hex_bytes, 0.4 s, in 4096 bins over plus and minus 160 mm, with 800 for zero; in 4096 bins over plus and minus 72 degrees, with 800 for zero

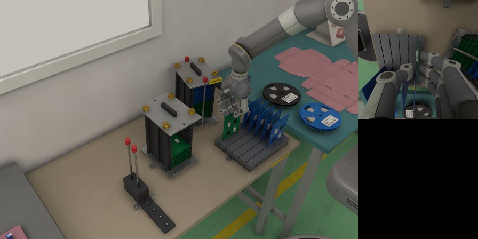R 232 900 1077, 0 100 0, -64 0 77, 0, tips 0 -13 177, 30 9 179, 0 9 179, -30 9 179. Base. Camera 1826, 1 66 75, 100 -1 0

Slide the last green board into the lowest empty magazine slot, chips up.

8007FE7D6800800800FF780090477E8007767C78007707C18007717CA800800800
